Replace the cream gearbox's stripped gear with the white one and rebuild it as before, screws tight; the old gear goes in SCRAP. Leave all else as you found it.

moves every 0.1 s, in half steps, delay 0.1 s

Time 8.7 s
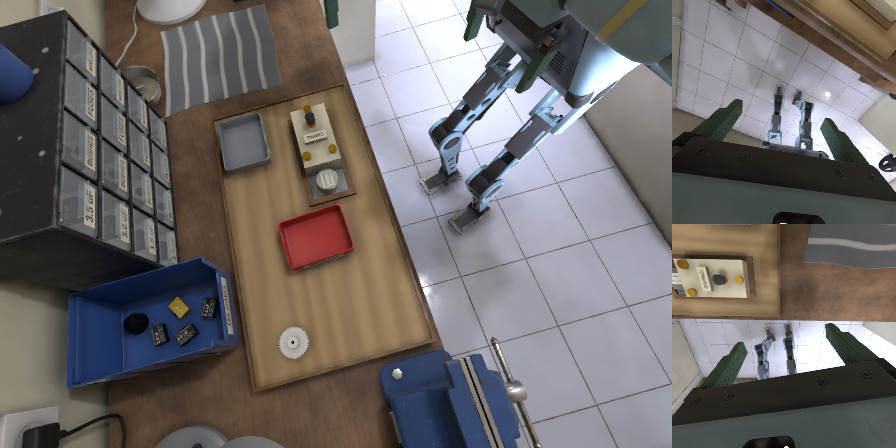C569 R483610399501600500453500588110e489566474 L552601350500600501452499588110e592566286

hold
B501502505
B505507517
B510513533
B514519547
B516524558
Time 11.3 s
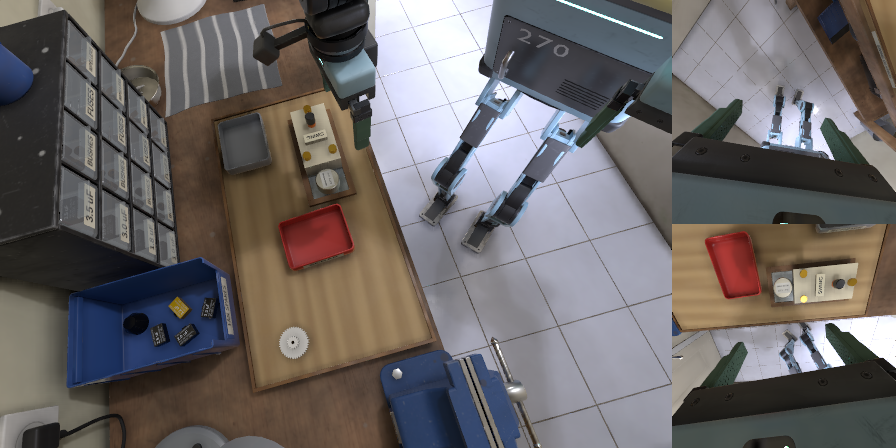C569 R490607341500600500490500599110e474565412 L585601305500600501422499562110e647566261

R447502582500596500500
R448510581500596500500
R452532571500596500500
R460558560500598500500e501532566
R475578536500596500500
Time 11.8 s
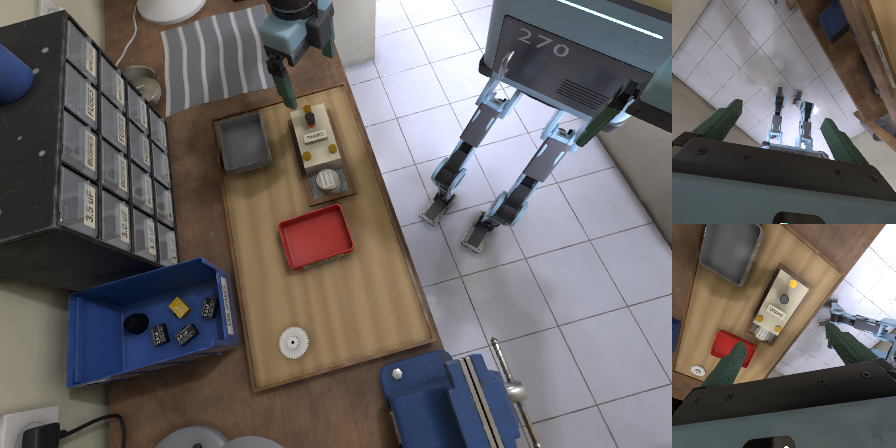C569 R478614359500600500567500574110e474572435 L585601305500600501422499562110e647566261

R488586514500590500500
R496574502500574500500
R500552500500552500500
R500526500500526500500
R500508500500508500500
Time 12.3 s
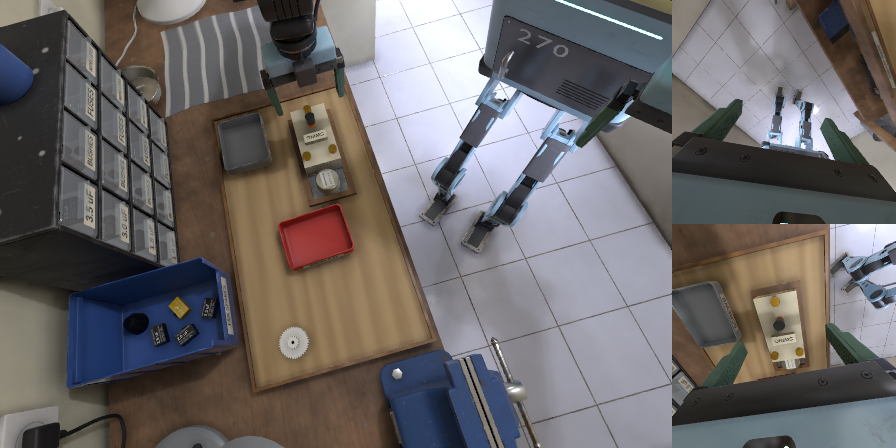C569 R477631361500600500597500525110e473578438 L585601305500600501422499562110e647566261

R500500500
hold
R500500500500500500460 L496502502500502500460
R498504499500500500460 L476508508498510506460
R497508501500500500460 L449514514498520513460
R497510501500500500460 L417524523497532519460
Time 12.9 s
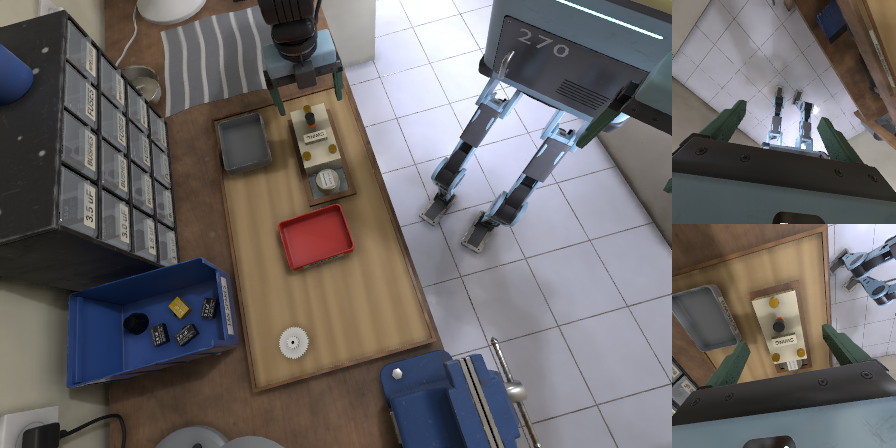C569 R477631361500600500597500524087e473578438 L581602306496600500425497566086e642567261

R497510501500500500460 L392532531495542525460
R497512501500500500469 L380536535495548528460e424526509
R497510501 L376536537496550531460
R497510501 L374536540495550533465
R497510501 L375538541496552531500
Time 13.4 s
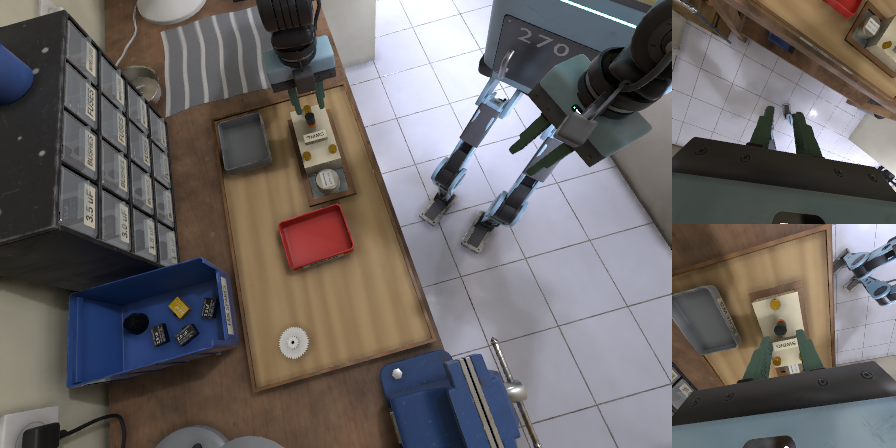C569 R476634361500600500597500524034e473579438 L551611315472596503461486591014e621575264

R497510501 L375536541496552531500e435542521
R497510501 L375536541495550533500
R499510502 L375534541495550533500
R499512502 L377534542495552533500
R498512499 L377536542495552533500
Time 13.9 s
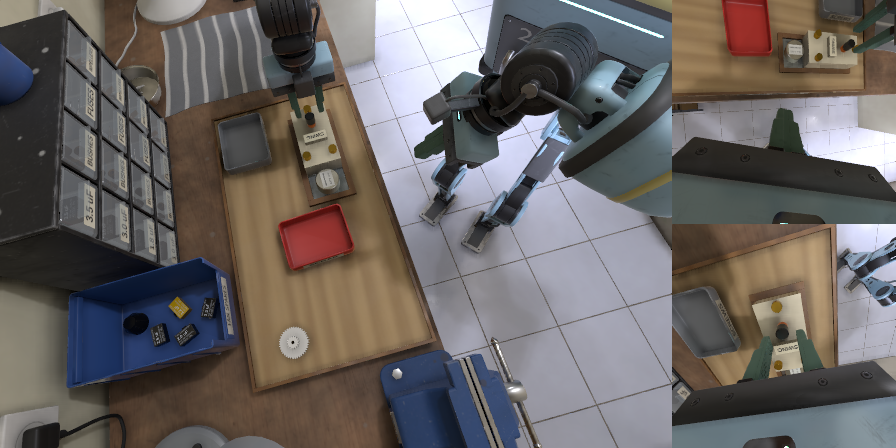C569 R476637362500600500597500524034e473580438 L513621329449583521518486597000e603589272

R498510499 L382538543496550531500e440552546
R497510501 L391540540495548528500
R499510502 L402544538495542528500
R499510502 L423552532498530521500
R500508500 L445558523499516512500
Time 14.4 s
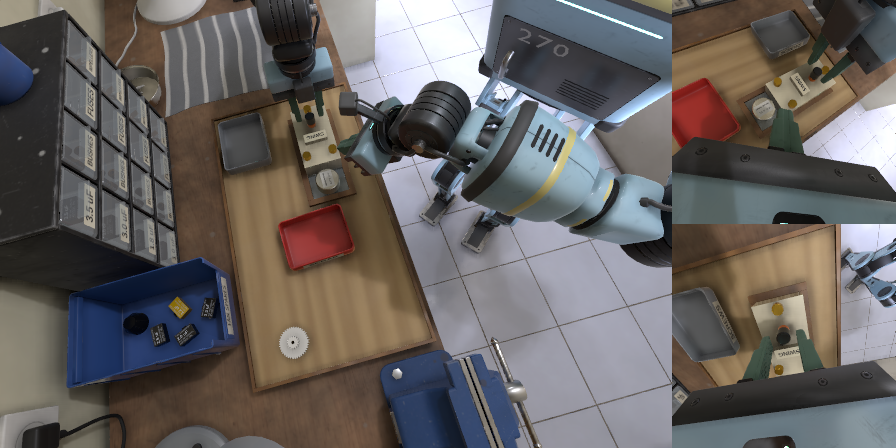C569 R475640362500600500597500524034e472582438 L487631339442571540555498584000e588603287

R500508500e502492501 L467556516498506506500
R500508500e501494503 L482552509
R500506500 L492540504500500500500
R500506500 L496530502
R498506499 L497530501
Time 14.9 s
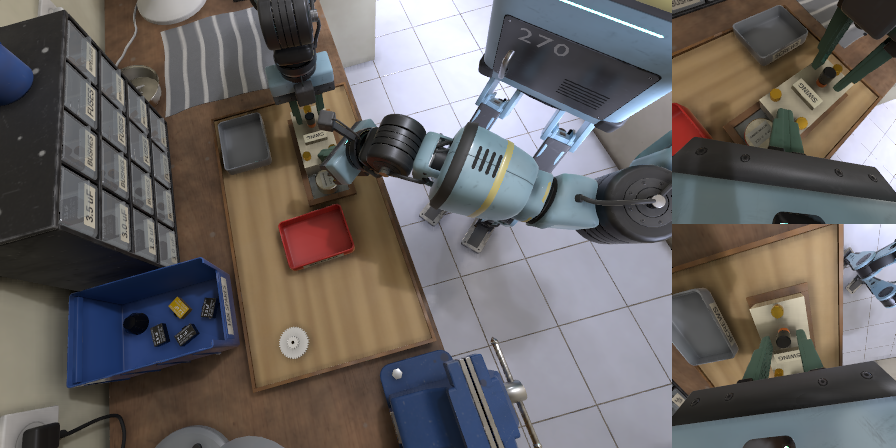C569 R475642362500600500597500524034e472581438 L480643343441569543559501581000e585610292

R498508499 L498538499
R497506498 L501540496
hold
hold
L501540496
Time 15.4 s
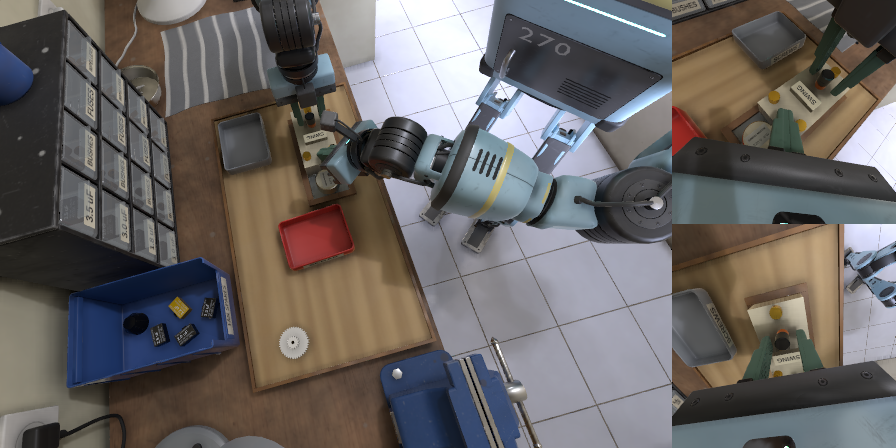C569 R475643362500600500597500524034e472581438 L480643343439566544559501581000e586611292

hold
hold
R494502498
hold
R494502498
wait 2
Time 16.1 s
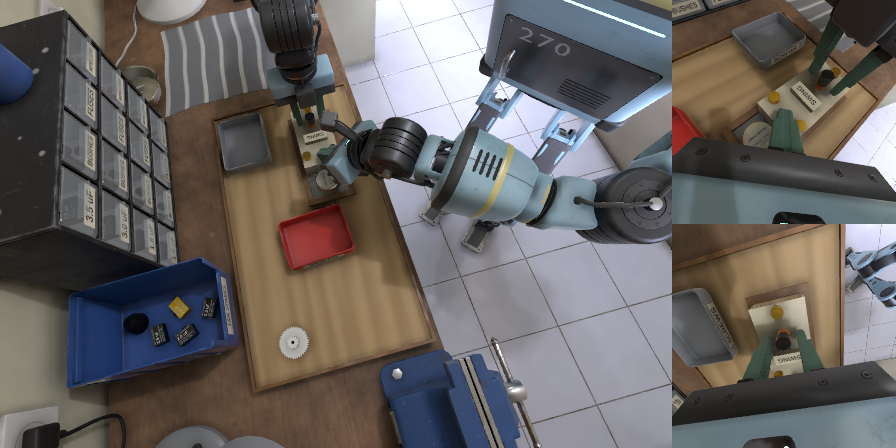C569 R475643362500600500597500524034e472581438 L480643343439566544559501581000e586611292

hold
R496500499500500500466
hold
hold
R497502498
hold
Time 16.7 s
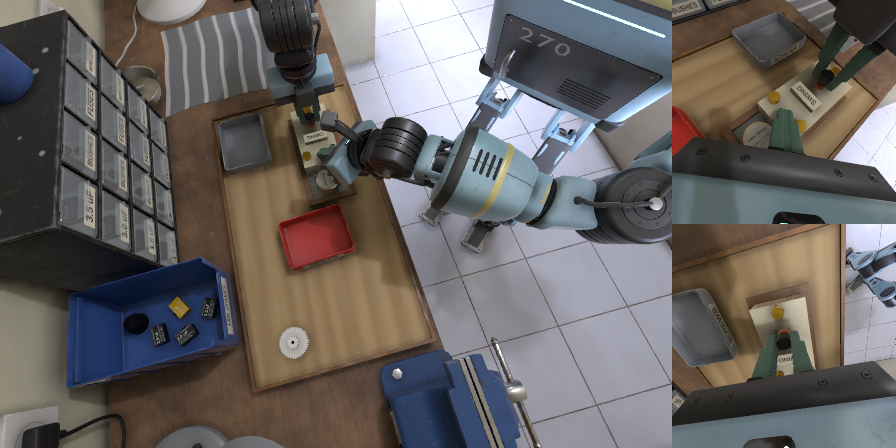C569 R475643362500600500597500524018e472581438 L480643343439566544559501581000e586611292

hold
R497500498
R497494498
R497488498
R497484498
R496490499
hold
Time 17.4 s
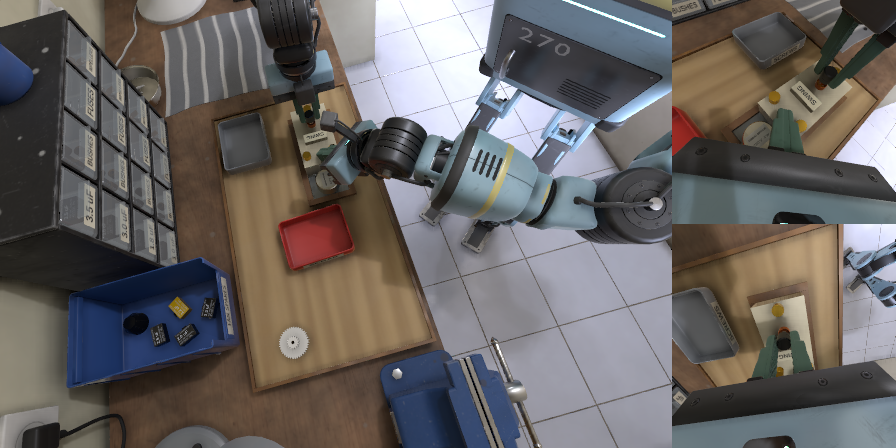C569 R475640362500600500597500524018e472581438 L480643343439566544559501581000e586611292

hold
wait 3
R498504499
hold
hold
hold
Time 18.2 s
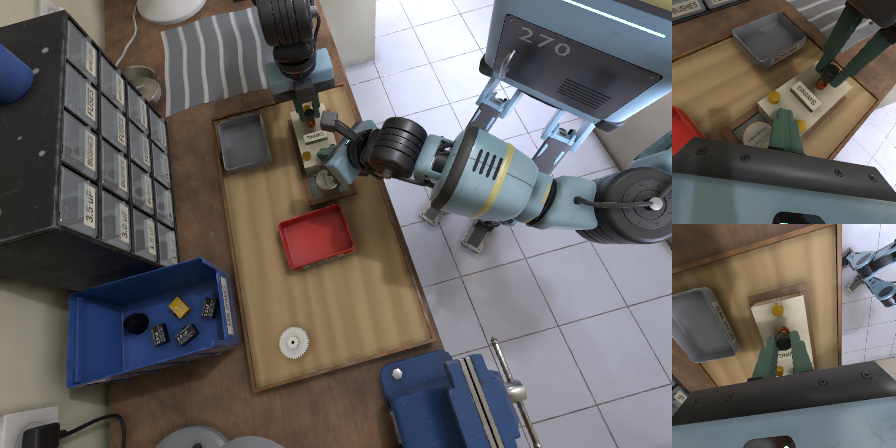C569 R475640362500600500597500524018e472581438 L480643343439566544559501581000e586611292

R496496499500494500500 L502528494
R494490498500486500500 L502514494
R485488494500468500500 L499498497e494482501
R474488492500452500500 L501480498e494472498
R467488492500438500500 L511448491496500492500
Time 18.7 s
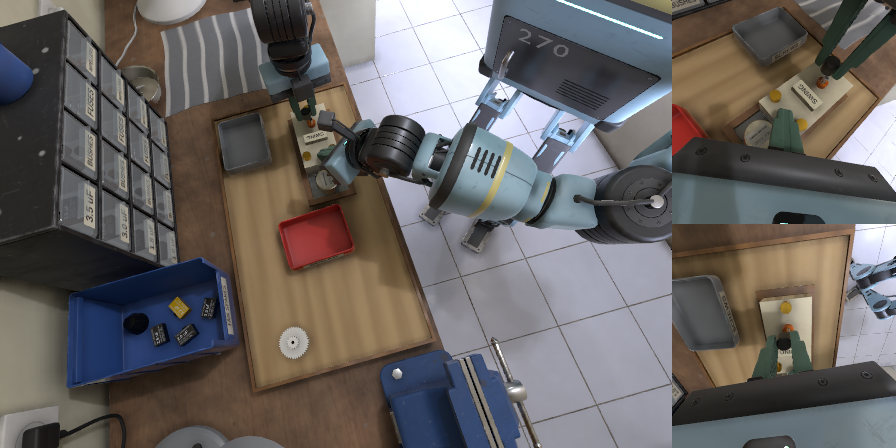C569 R471637360500600500586500551018e472580438 L480640342442570542559500581000e585608292

R463492490500430500500 L529426479490500486500
R461500490502428501500 L563428461486500478500
R459504489502426501500e498496484 L597440445482498473500
R462514489502426501500e498496484 L617456434480498469500
R465520488499426502500 L625468433478500468500e560442444
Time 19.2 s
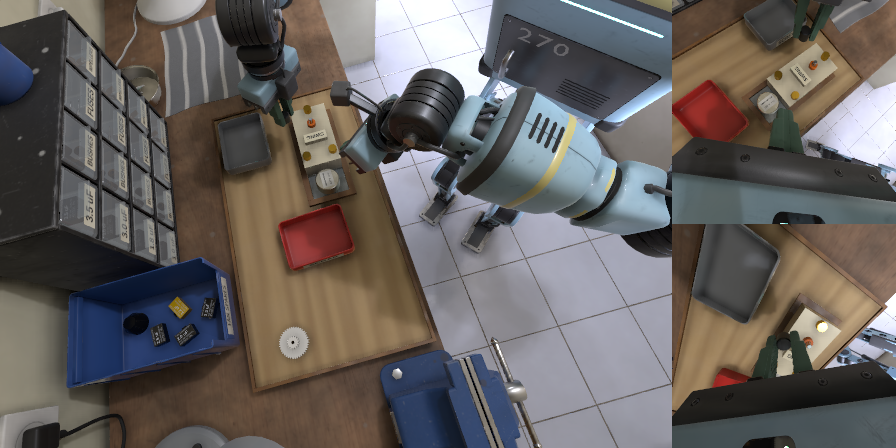C569 R460638358500600500533500594018e472580434 L503624329459587529559500581000e593591281

R473532494500426500500 L630476433478500468500e564446449
R482536495500430500500 L630476433480500469500e567452454
R489542498502440501500 L631478432481500468500e569456459
R495546497499456502500 L632478430481500468500
R498544499500472500500 L624476434481500468500
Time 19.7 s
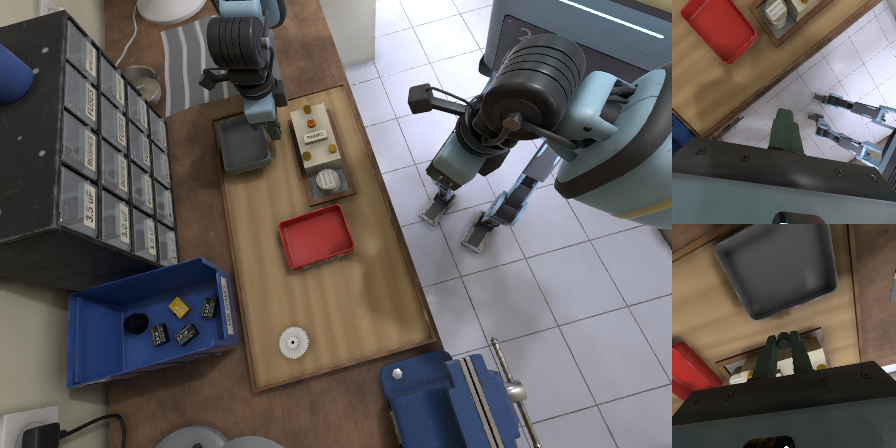C569 R456648357500600500482500598018e471583432 L535618312483598512559501581000e612578268

R499540502500486500500 L612478441481500470500
R500538500500494500500 L586484455486500478500
R500532500 L559492470491500484500
R500518500 L530496484e517486497
Le504492501
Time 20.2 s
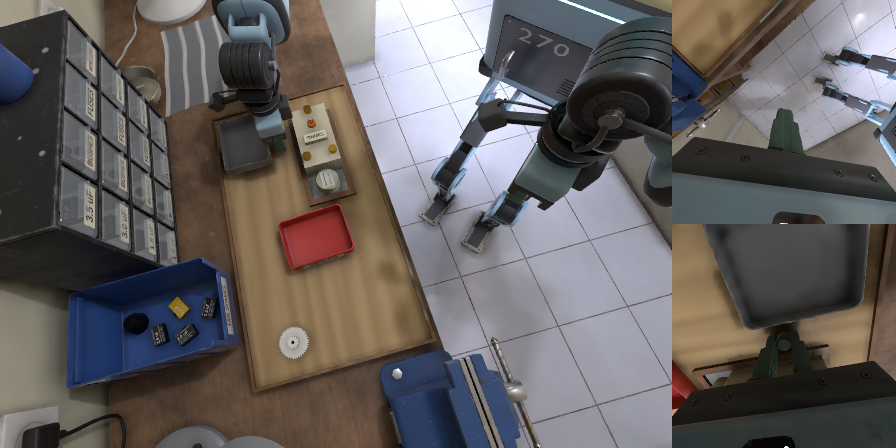C569 R456656357500600500475500597018e470586431 L555614301499600500559500581000e623573264

hold
hold
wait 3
R503498499
hold
R502500501
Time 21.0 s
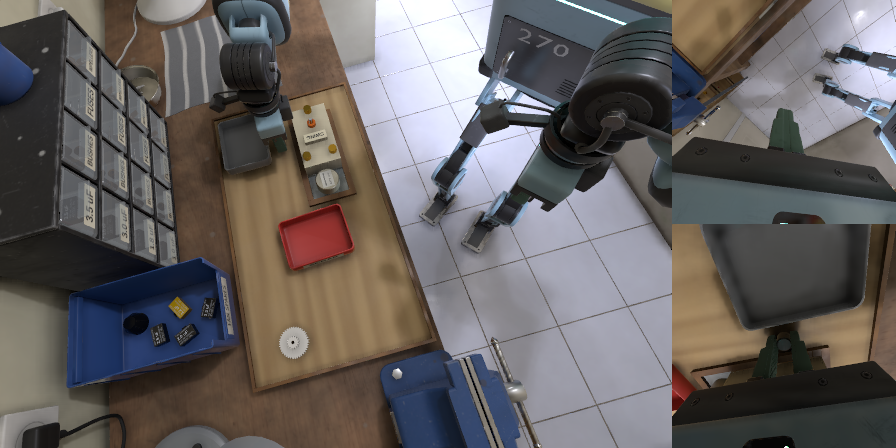C569 R457656357500600500476500597018e470586431 L555614301500600500559500581000e623573264

hold
hold
R500502500
R500508500
R500512500
R500510500
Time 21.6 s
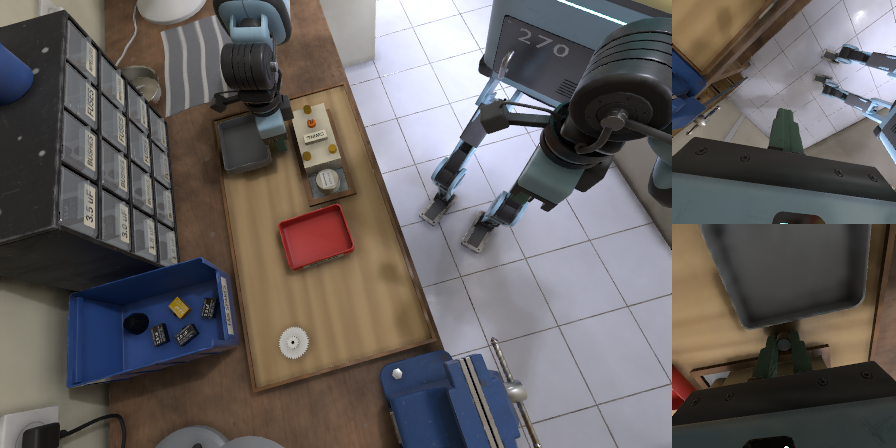C569 R457657357500600500476500597018e470586431 L555614301500600500559500581000e623573264

R500500500
hold
hold
hold
hold
hold
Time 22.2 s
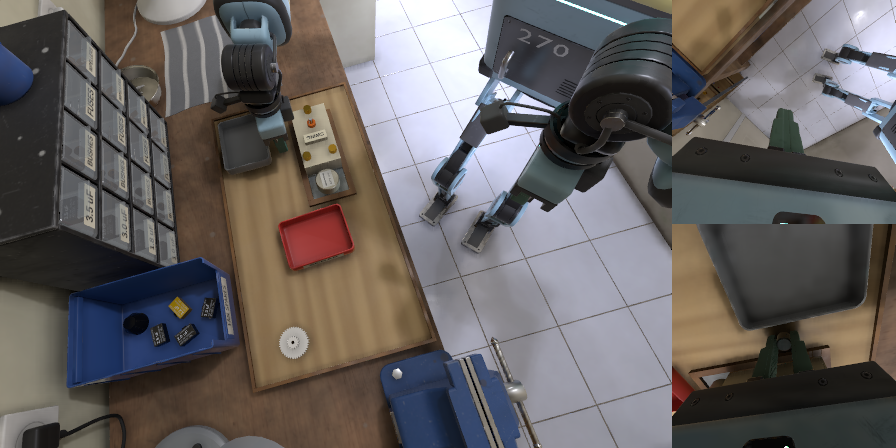C569 R457657357500600500476500597018e470587431 L555614301500600500559500581000e623573264

R500500500500500500515
hold
hold
hold
R500492500500504500500
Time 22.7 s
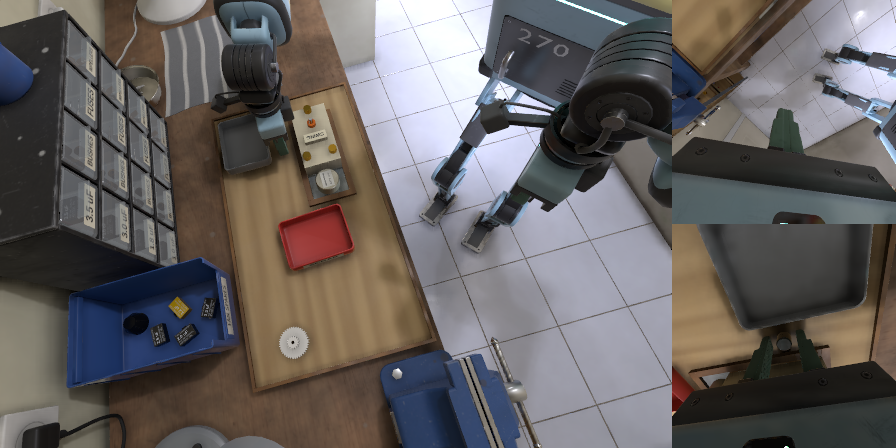C569 R457657357500600500476500597033e470587431 L555614301500600500559500581000e623573264

R500470500500518500500
R502450501500538500500
R506440502500564500500
R512440503500584500500
R529448507498592499500e504482515
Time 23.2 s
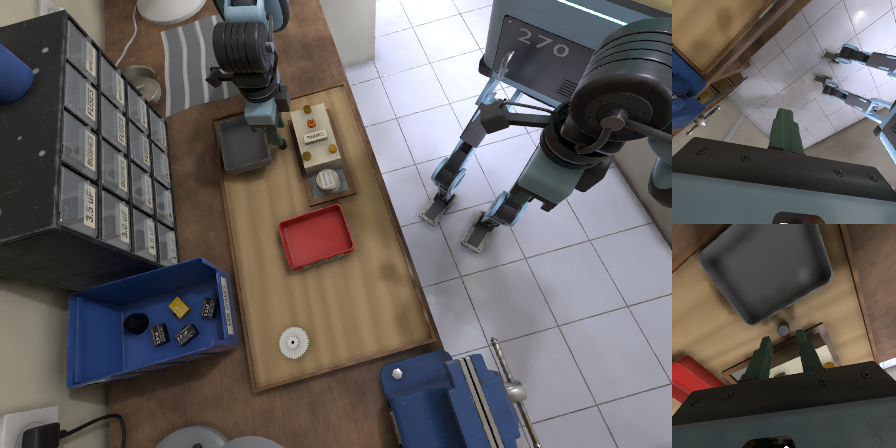C569 R458644357500600500522500598033e471583433 L555614301500600500559500581000e623573264

R543462512498594499500e507482519 Le500496500
R553480514500594500500
R559498516501594498500
R553510514498590499500
R543526512498578499500
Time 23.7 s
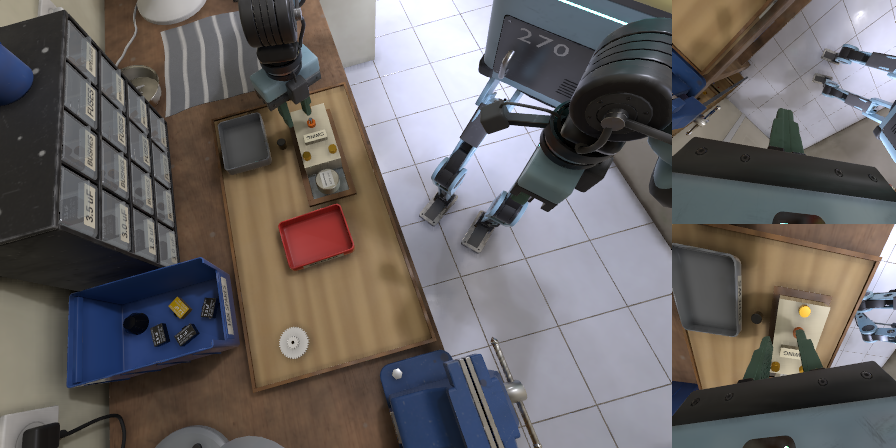C569 R473641361499600500592501539033e472582438 L555614301500600500559500581000e623572264

R523536506499548497500
R506536502501520498500e497506498
R500522500500506500500e498500496
Re500498500
hold
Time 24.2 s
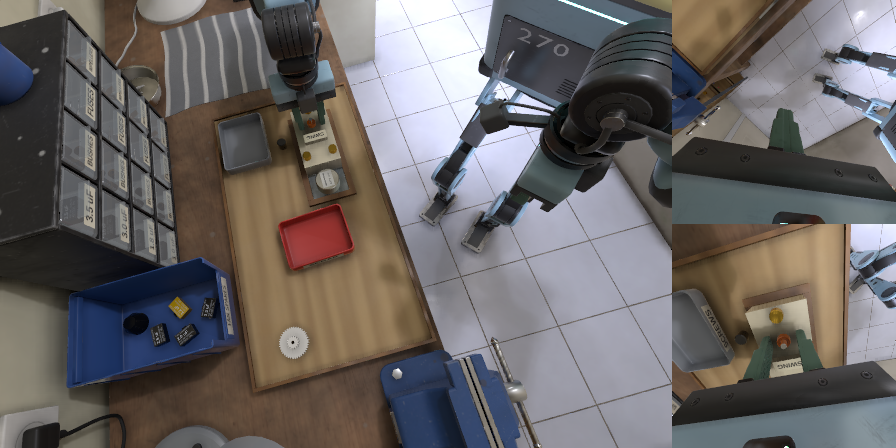C569 R475646362500600500597500524033e472583438 L555614301500600500559500581000e623572264

hold
R500500500500500500480
hold
R497498501
hold
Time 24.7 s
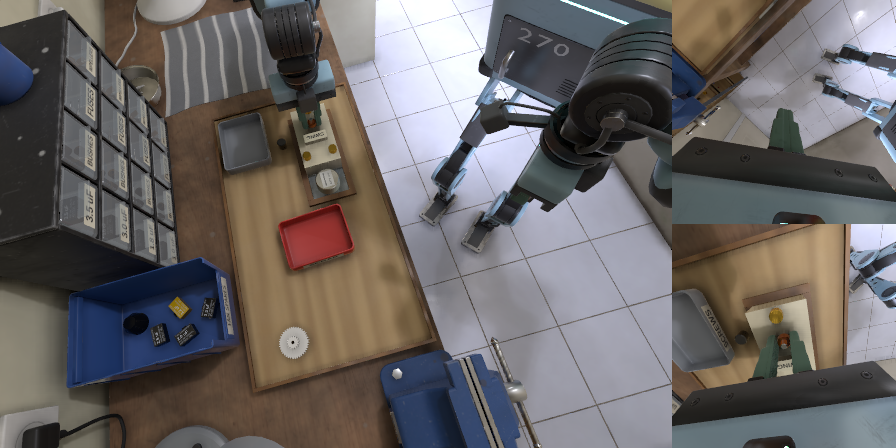C569 R475646362500600500597500524017e472583438 L555614301500600500559500581000e623572264

hold
R500500500500500500495
R500492500500498500500
R500468500500496500500
R498452503500492500500
R485460512500482500500
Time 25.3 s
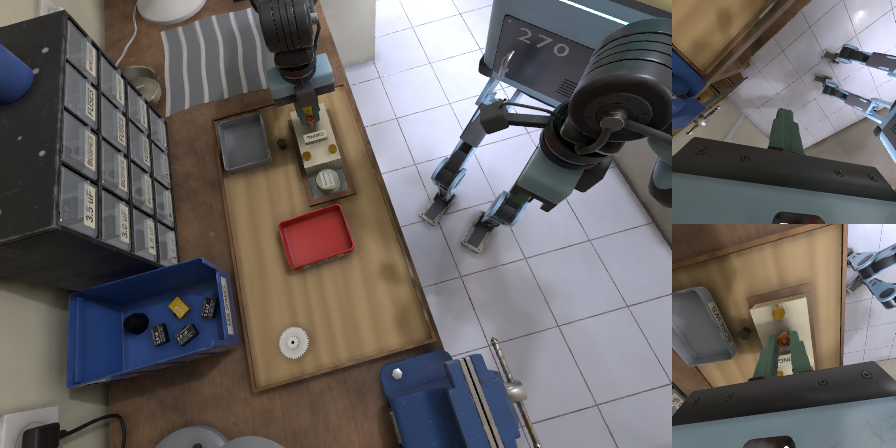C569 R474639362500600500596500529017e473582439 L555614301500600500559500581000e623572264

R470474519500472500500
R462488525503468499500
R459496525502466501500
R459500525500466500500
R459502525500468500500
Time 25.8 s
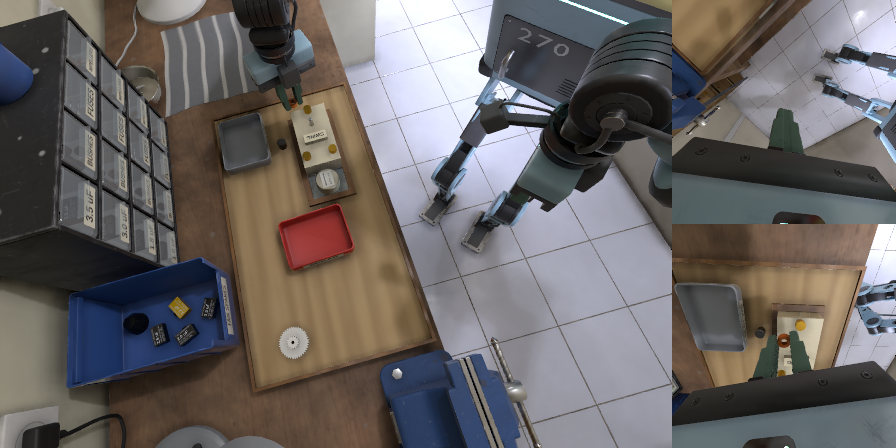C569 R465637368500600500584500554017e474583445 L555614301500600500559500581000e623572264

R459506525502468501500
R460512524502468501500
R465524522500468500500
R473534518500466500500
R481542511499466502500
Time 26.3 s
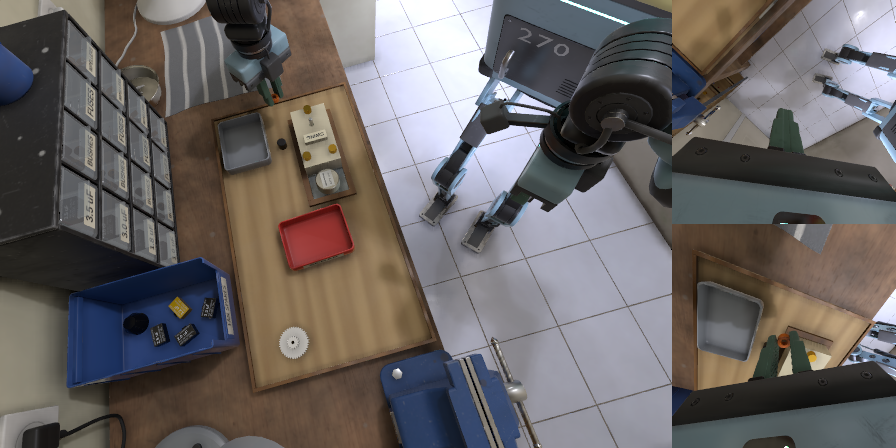C569 R455642375501600500563499578017e475586449 L555614301500600500559500581000e623572264

R489546505499470502500e498504503
R496548502500482500500
R498546499500492500500
R500544500
R500534500
